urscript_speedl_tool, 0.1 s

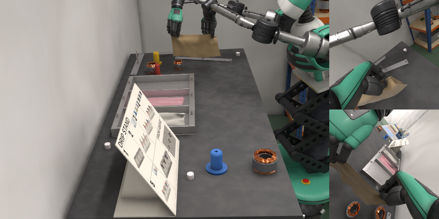R 19 629 2061, -16 99 0, -6 -1 -100, 0, tips 15 40 124, 21 51 126, 3 49 125, -13 47 122, -28 48 109. L 207 646 2041, 0 100 0, -6 0 -100, 0, tips 16 -49 121, 19 -62 126, 3 -56 125, -13 -52 122, -28 -54 109. Base. Camera 845, -3 46 89, 100 7 0

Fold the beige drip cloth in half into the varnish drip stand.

speedl(in_tool([-0.016, -0.020, 0.003, 0.00, -0.05, 0.00]), a=5) # right
rq_move(255) # right
set_thumb([0.000, 0.000, 0.000]) # right
set_index([0.000, 0.000, 0.000]) # right
set_middle([0.000, 0.000, 0.000]) # right
set_ring([0.000, 0.000, 0.000]) # right
set_little([0.000, 0.000, 0.000]) # right
speedl(in_tool([-0.020, -0.024, -0.004, 0.00, 0.00, 0.00]), a=5) # left
rq_move(255) # left
set_thumb([0.000, 0.000, 0.000]) # left
set_index([0.000, 0.000, 0.000]) # left
set_middle([0.000, 0.000, 0.000]) # left
set_ring([0.000, 0.000, 0.000]) # left
set_little([0.000, 0.000, 0.000]) # left
set_base([0.000, 0.000, 0.00])
